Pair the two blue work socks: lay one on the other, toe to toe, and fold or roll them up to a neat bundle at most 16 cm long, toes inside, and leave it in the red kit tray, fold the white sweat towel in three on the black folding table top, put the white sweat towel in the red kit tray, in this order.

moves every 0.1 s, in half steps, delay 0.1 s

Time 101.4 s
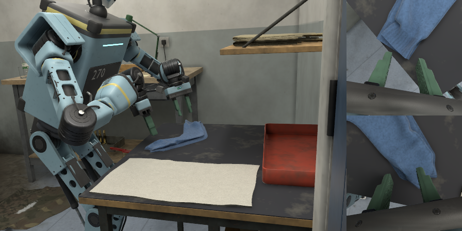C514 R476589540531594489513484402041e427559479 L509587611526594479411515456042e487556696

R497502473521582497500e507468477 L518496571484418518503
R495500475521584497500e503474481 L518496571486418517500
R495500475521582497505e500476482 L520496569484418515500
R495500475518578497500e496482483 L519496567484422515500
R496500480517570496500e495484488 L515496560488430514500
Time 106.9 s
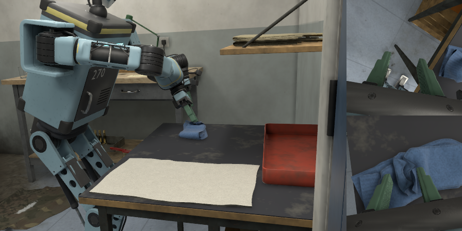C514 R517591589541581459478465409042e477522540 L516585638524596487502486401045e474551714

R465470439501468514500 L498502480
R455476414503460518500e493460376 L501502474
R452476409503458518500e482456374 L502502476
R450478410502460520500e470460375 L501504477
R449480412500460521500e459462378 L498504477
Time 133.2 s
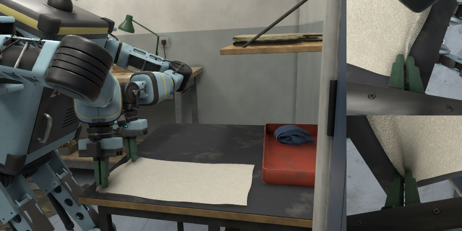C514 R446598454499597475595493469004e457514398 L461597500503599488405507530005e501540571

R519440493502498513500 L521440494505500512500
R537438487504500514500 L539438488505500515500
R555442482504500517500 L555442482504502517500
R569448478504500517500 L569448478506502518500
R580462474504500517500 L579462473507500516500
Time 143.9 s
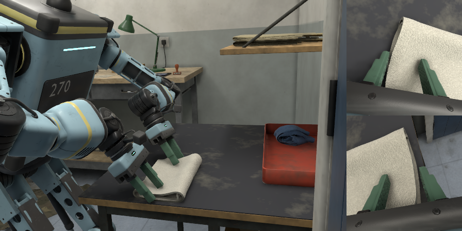C514 R483598440557582494470514406050e424533374 L500597490550582471470485406050e488558581

R507510514502498501490 L498514487497500503490
R507510511502498501490 L496512486497500503490
R505510510502500501490 L496512483497502503490
R505510507500500503490 L496512483500502503490
R503510508500500503490 L495510485500502503490
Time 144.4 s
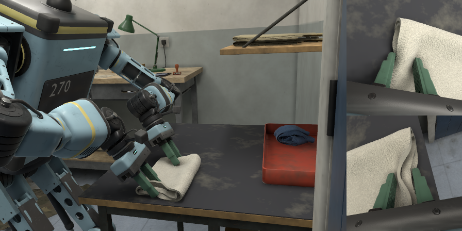C514 R484598442558582494470514406028e426534376 L499597489550581471470485406030e488559579

R503510505499500502490 L496510483499502504490
R505512507499500502490e513502509 L495510485499500504490
R503512505500500503492e512500508 L495510488499500502500
R503512503500500503493 L497510492499502502490
R503500503500500503493 L500498497500502503490
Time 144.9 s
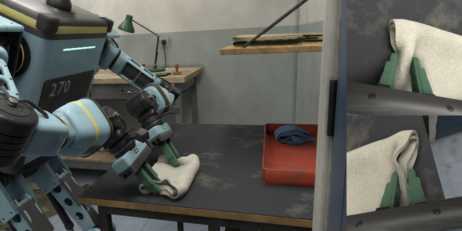C514 R485598444558581494470515406014e428534377 L499597486550581471470484406022e488559576

R507482504500500503493 L506482500503500503490e511486496
R515464505499498502494 L511466502502500501491e517480496
R519454506499498502495 L517456502500500500492e517476502
R532450506500498500495 L533452507500498500494e518474507
R553448509500498497500 L551450512498498499494e519468511
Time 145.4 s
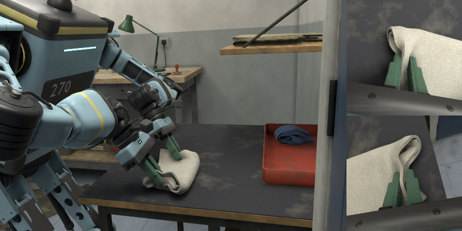C514 R488591445557582494470514406009e431530377 L501591486549582471470485406012e491556576

R565452511500498497500 L559454514500496497494e520468517
R569450512501498496500 L566452515498496496500
R563454512501498496500 L561454512500496497500
R555462510500496497500 L552462513500496497500
R537474506 L535474509
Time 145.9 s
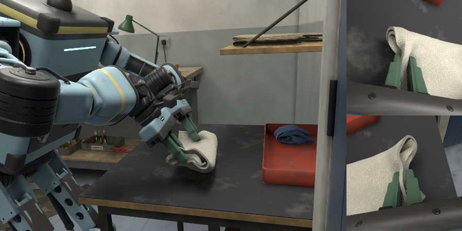C514 R504578448559580496472516405009e439523381 L516578489552581472472485405011e496547580

R516488503 L516490503
hold
hold
hold
hold
B503503500
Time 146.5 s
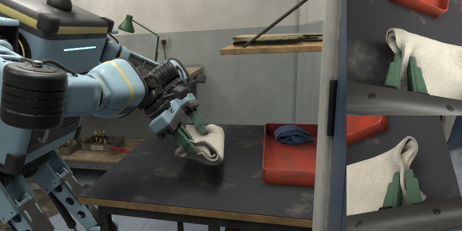C514 R509574449560580496473516405009e442522383 L521574490553580472473484405011e497545581

B509510500
B516518500
B521523500
B521522500
B515516500
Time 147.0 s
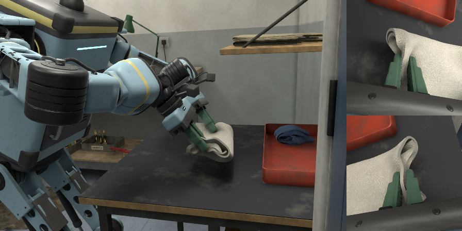C514 R519574455560580496473515405009e449522387 L530575496553580472473484405011e504545586

B507508500
hold
hold
hold
hold
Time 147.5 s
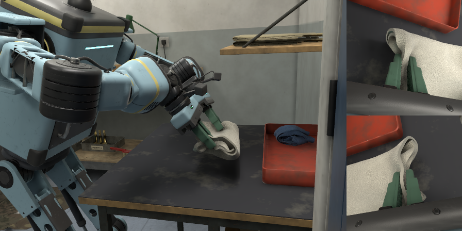C514 R522574457560580496473516405009e455522390 L534574498553580472473485405011e509545589

hold
hold
hold
R532498509500500503500 L532498509500500497500
R567496518502498507500 L567496518498498493500
R591494523503498508500 L593496524497498492500
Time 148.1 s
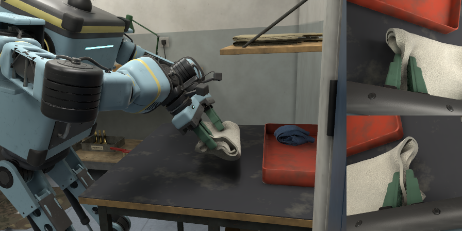C514 R525574457559580496473516405009e456522392 L536574499554579472473485405011e509545590

R603492525503498508500e554486557 L603494527497498492500e503480527
R608494524502498507500e558486565 L608494527496496489500e504478520
R609496520e552492571 L611496521496496489500
R613502510496502489500e541506566 L614502511495498490500
R615506498494504474500e533514560 L615506501497498492500
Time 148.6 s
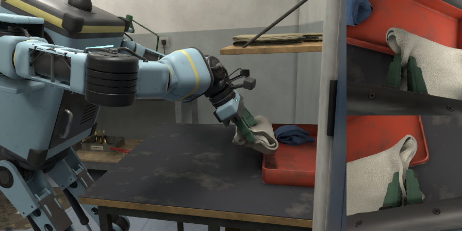C514 R552573464553585499473515405009e471519408 L564573505561574471473485405011e510540595

R611516493492504467500e526522559 L610514494498498490500
R603520491490504468500e522526561 L602520492498498490500
R572538493495502485500e517528557 L572540493500500500500
R541558495500500500500e511528549 L542558494502502510500
R520562496502498510500 L521560494502502513500
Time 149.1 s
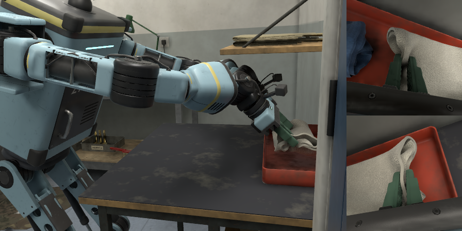C514 R579579463569571492473515405008e478525425 L591579505564571470473485405011e513539585

R508564497504496514500 L508560497504502514500
R504558498504496514500 L501554498504502514500
R501548498504498514500 L500544500504502514500
R498528499 L500524500
hold
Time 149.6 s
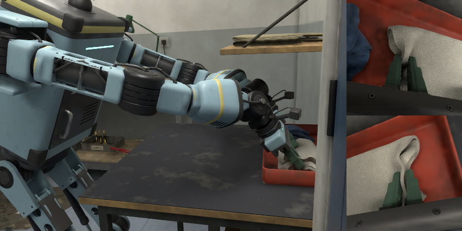C514 R582595462561579496473516405008e480531437 L594594504554579472473484405011e513541576

R497508500
hold
hold
R497506495 L502502507
R495504490499498502514 L504500511500500500511
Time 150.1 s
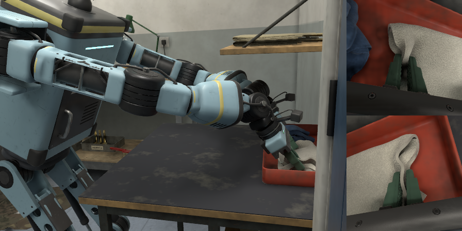C514 R582595462561579496473516405008e480531438 L594595504553580472473484405011e513541575

R495502488 L507498514
R497498485500500500527 L507496514500498500525
R496494486 L504494511
R495492488 L502492513
R492476488 L498478514
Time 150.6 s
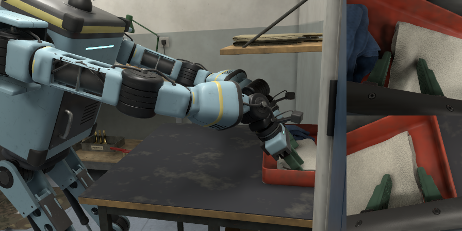C514 R581595458560580496474516405044e479531434 L595594508553580472474484405044e513541578

R485456493 L490460515501500498500
R470446501494502492500 L474450515502500489500
R455448509489504482500 L460448516503498479500e492494562
R440450515486502485500e477496444 L442454519504498480500e489494562
R421458522487500500500e481492455 L422458523511498491500e489492556
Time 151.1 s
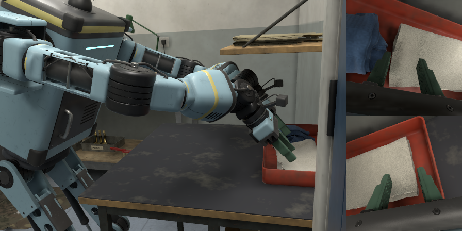C514 R573583458566574491473512404044e476527421 L588582512562574474473488404044e512539589

R403468527488500514503e489482467 L403470527516500503500e491490548
R396472529489500522500e494474476 L396474529519502511500e494486537
R396472529494500526517e497474482 L396472529517502517516e497482529
R399468529500500524500e494476482 L399466529513500522500e499478526
R406464527505500522526e494480482 L406464527509500523519e500478521
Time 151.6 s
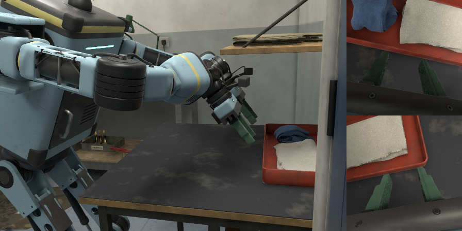C514 R549574465557581485473501404044e472522412 L564574518559579483473499404051e510536601

R418468522504500520500e495484488 L418466522507500522500e500480516
R443476517504500514500e498488493 L442476516506500518500
R474488509 L475488508
R493500502
L501500498
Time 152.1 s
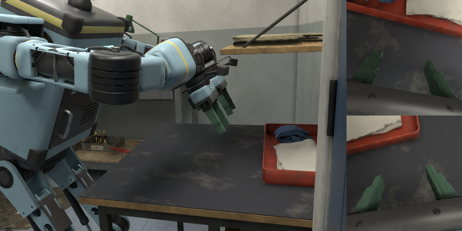C514 R531567470546588487473500404070e471519408 L546567524546588487473500404070e510532605

hold
hold
hold
hold
hold
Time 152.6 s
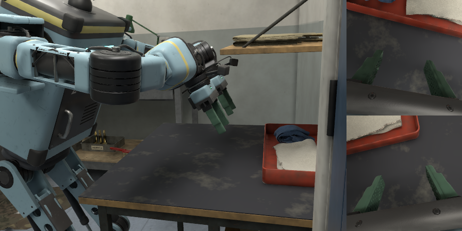C514 R531567470546588488473500404070e471519408 L546567524545588487473500404070e510532605

hold
hold
hold
hold
